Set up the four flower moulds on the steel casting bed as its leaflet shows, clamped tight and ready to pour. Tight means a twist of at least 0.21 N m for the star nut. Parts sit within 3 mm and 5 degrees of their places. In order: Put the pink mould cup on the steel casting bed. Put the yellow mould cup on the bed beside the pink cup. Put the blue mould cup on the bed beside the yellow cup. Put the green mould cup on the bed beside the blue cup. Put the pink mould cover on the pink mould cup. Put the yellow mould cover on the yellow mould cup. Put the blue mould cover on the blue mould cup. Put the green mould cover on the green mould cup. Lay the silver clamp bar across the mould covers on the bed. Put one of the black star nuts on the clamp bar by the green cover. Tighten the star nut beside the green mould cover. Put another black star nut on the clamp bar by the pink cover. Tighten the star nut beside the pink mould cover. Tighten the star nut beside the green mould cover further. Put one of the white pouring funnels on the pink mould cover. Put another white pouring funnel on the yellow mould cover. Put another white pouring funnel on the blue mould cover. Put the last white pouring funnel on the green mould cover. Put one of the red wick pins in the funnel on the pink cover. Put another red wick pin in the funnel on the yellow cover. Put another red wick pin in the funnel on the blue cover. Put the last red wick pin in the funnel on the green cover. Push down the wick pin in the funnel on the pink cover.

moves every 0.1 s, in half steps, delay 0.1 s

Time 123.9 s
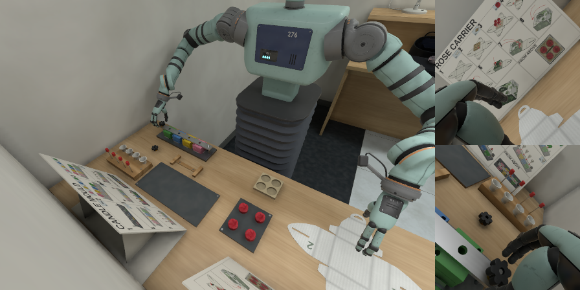C543 R423650456500600500438500422045t513511605i517568605m504568606e464573534 L585624302500600500556500583080t513510603i518411604m503411605e657586365

R488498482
R497496476
R505496472
R501496469t502507500
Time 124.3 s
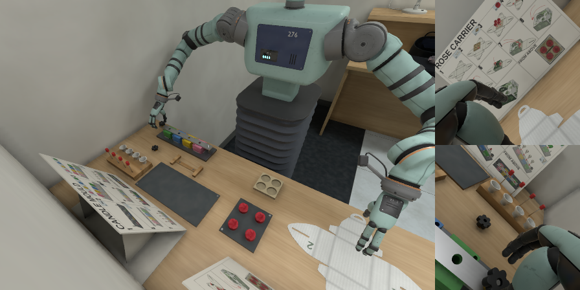C543 R422650452500600500438500422052t511503604i517568605m504568606e462575531 L586624302500600500556500583080t513510603i518411604m503411605e657586365

R494496467t502510500
R499498470t501513500
R506498480t498514499
R516496508t498510499
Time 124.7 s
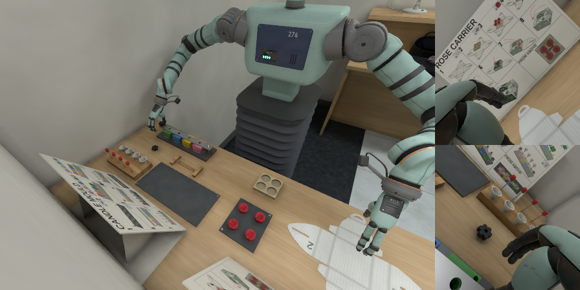C543 R422650446500600500437500422043t514513604i517568605m504568606e461579528 L586624302500600500556500583080t513510603i518411604m503411605e657586365

R521496536t499501500
R507496551t500496500
R492496550
R490498532t499496500
